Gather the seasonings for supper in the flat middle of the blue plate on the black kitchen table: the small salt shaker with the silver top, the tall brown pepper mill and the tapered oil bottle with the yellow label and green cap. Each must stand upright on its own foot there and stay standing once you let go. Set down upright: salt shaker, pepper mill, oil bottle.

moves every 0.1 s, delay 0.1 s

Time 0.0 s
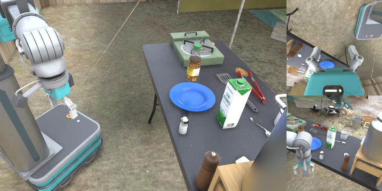C540 R448600358500600500419500558070e434551379

hold
R504500502
R511500505
R523500511
R536500517
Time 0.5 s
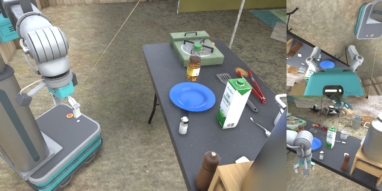C540 R451600360500600500419500558070e436551380

R544500521
R547500523
R547500523
R548500523
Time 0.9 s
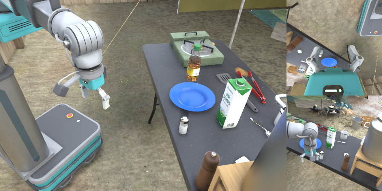C540 R470600369500600500419500558070e452551387

R548500523
R548500523
R548500523
R548500523
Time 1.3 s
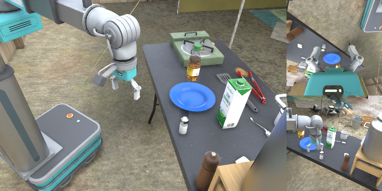C540 R492600378500600500419500558070e471551395

R548500523
R547500523
R548500523
R548500523
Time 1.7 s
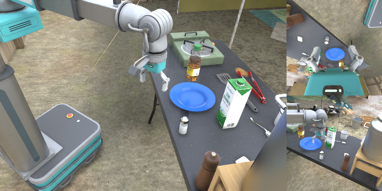C540 R513600388500600500419500558070e490551403

R548500523
R548500523
R545500521
R540500519
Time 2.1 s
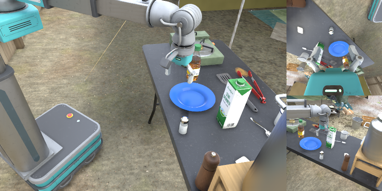C540 R534600398500600500419500558070e510551411

R530500515
R519500509
R509500504
R503500501
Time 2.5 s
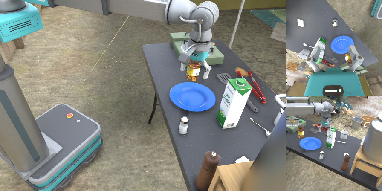C540 R546600404500600500419500558070e523551416

hold
hold
hold
R500503500e500503500
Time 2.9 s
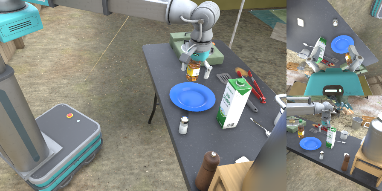C540 R546600404500600500419500558070e524551416

R500508500e500508500
R500514500e500514500
R500519500e500519500
R500524500e500521500
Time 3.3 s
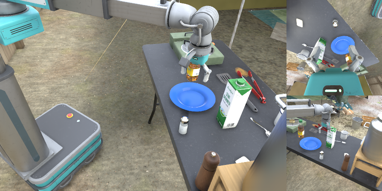C540 R546604404500600500419500558070e524555416

R500528500e500522500
R500529500e500522500
R500528500e500522500
R500529500e500522500
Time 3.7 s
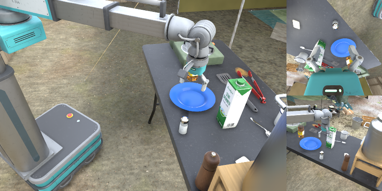C540 R546615404500600500419500558070e524564416

R500528500e500522500
R500528500e500522500
R500529500e500522500
R500529500e500522500
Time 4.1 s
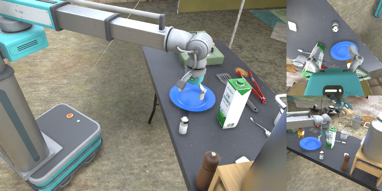C540 R546625404500600500419500558070e524574416

R500528500e500522500
R500528500e500522500
R500528501e500522500
R500528501e500522500
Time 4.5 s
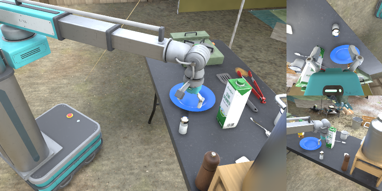C540 R546635404500600500419500558070e524584416

R500528500e500522500
R500528500e500522499
R500526500e500522500
R500523500e500522500
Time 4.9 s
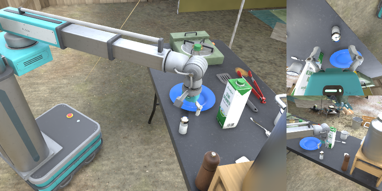C540 R546645404500600500419500558070e524594416

R500516500e500516500
R500507500e500507500
hold
hold
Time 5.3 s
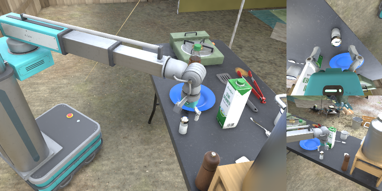C540 R546650404500600500419500558070e524601416

R500500500
R500505500e500506500
R500514500e500514500
R500522500e500520500
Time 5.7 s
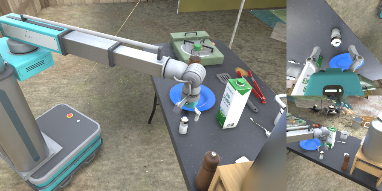C540 R546652404500600500419500558070e524602416

R500526500e500523500
R500527500e500522500
R500525500e500522500
R500521500e500521500
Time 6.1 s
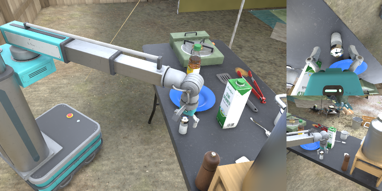C540 R546662404500600500419500558070e524612416

hold
hold
hold
R500500500
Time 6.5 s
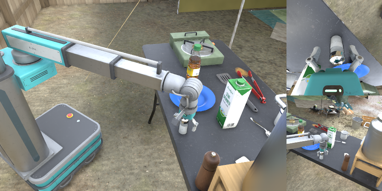C540 R546666404500600500419500558070e524617416

hold
hold
R500500504
R500500508500500500460
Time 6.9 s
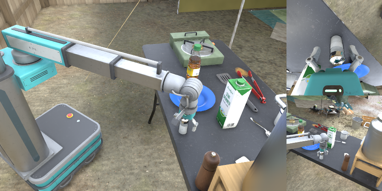C540 R546666404500600500419500558070e524617416

R500500507500500500460
R500500503500500500460
R500500501500500500463
hold
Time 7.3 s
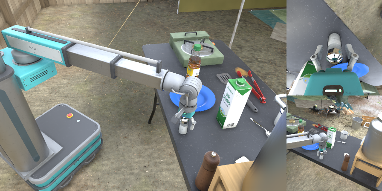C540 R546666406500600500419500558052e523617418

hold
hold
hold
hold
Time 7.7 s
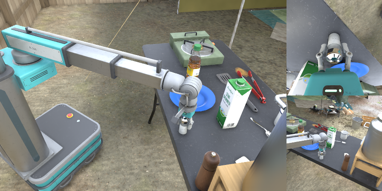C540 R546666406500600500419500558037e523617418

hold
R500498500
R500493500e500493499
R500484500e500485499
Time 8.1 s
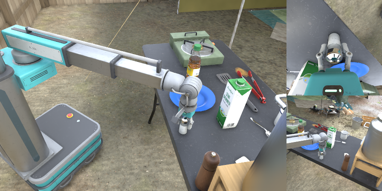C540 R546665406500600500419500558037e523617418

R500478500e500479499
R500476500e500478499
R500480500e500480500
R500488500e500488500
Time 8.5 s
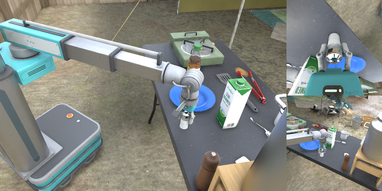C540 R546656406500600500419500558037e523609418

hold
hold
hold
hold
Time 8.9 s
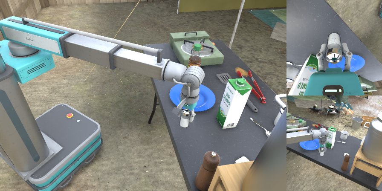C540 R546655406500600500419500558037e524606418

R501500505
R502499512
R505499523
R507500532
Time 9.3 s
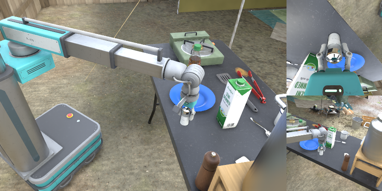C540 R547655410500600500419500558037e524606420

R509500539
R510500543
R510499544
R510500544
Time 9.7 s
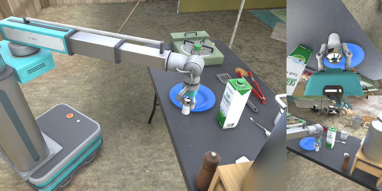C540 R551655427500600499419500558037e527606435

R510500543
R510500541
R508499535
R507499528
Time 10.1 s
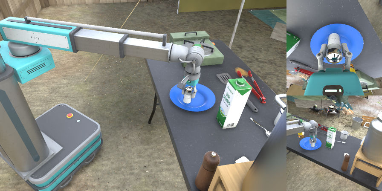C540 R555655446500600499419500558037e531606452

R505500519
R503500511
R501500505
R500499502
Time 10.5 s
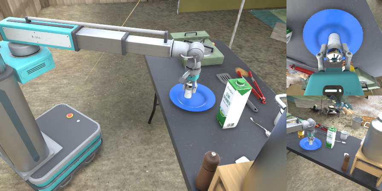C540 R557655453500600500419500558037e533606459

hold
hold
hold
R500505500e500506499
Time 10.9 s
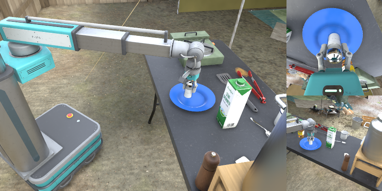C540 R557655453500600500419500558037e533606460

R500513500e500514499
R500521500e500519499
R500522500e500522499
R500519500e500519499
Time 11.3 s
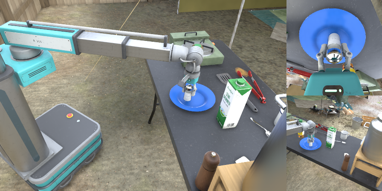C540 R557661453500600500419500558037e533611460

R500511500e500511500
hold
hold
hold
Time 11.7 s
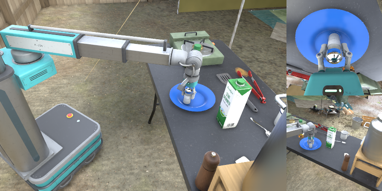C540 R557665453500600500419500558037e533616460

R500501500500500500533
hold
hold
R499499500
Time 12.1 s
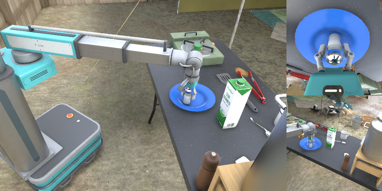C540 R557665453500600500419501558047e533616460

hold
hold
hold
hold
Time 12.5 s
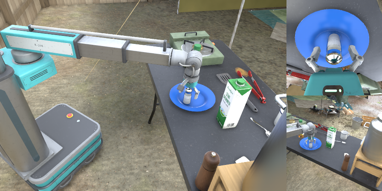C540 R557665453500600500419501558070e533616460

R500499500
R500496500e501496499
R500490500e501490499
R500482500e501483500
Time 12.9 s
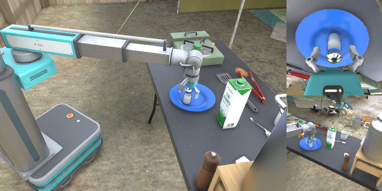C540 R557664453500600500419500558070e533615460

R500476500e501479500
R500472500e501477500
R500471500e501478500
R500472500e501478500
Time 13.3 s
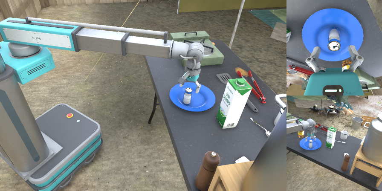C540 R557654453500600500419501558070e533607460

R500471500e501478500
R500471500e501478500
R500471500e501478500
R500472500e501478500
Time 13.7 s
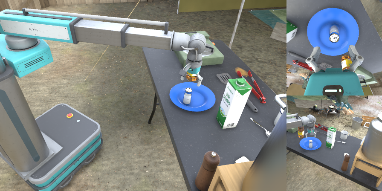C540 R557644453500600500419501558070e533597460

R500472500e501478500
R500471500e501478500
R500473500e501478500
R500478500e501478500
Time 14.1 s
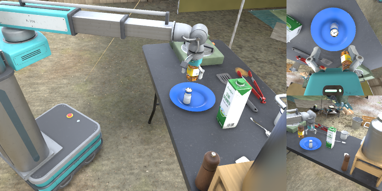C540 R557634453500600500419501558070e533587460

R500486500e501486500
hold
hold
R500501496501502500500
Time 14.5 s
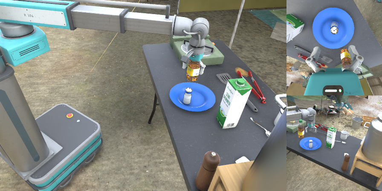C540 R557630453500600500419500558070e533581460

R499500489501504500500
R499500479501507499500
R498500470502510498500
R497500461503513497500
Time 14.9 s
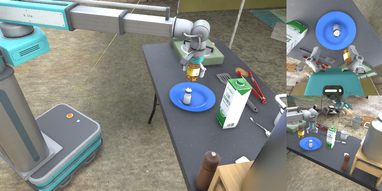C540 R557630446501600501424500565070e532581455

R497500455503515497500
R497499453503516497500
R496499452503517497500
R495499451502517496500
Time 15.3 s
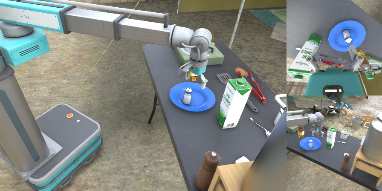C540 R555629427507600505441500580070e529581437

R495499451502517496500
R496499451502516496500
R496499451501516496500
R497499451501517496500
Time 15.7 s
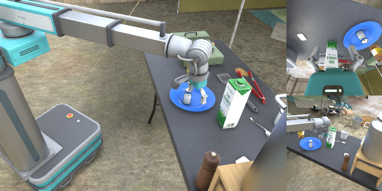C540 R553629405514599506463500593070e525581417

R497499451501517496500
R499499451501516496500
R500498452500516496500
R501498451500517496500
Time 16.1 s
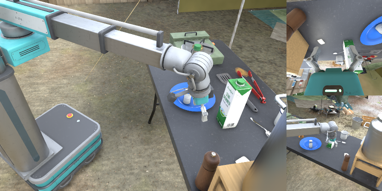C540 R552629384521598503487500599070e521581399

R502498451500517495500
R504498451499517495500
R505498452499516496500
R507498456499514496500
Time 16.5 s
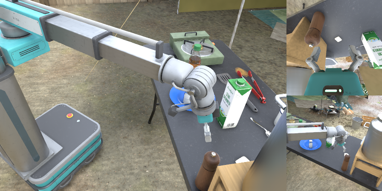C540 R553628362528596497513500599070e519581382

R507498462499513497500
R506498475499509498500
R504499485499505498500
R501499493500503499500
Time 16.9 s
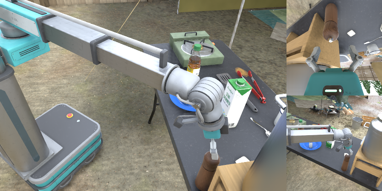C540 R556627348531595491529500596070e521581369

hold
hold
hold
hold
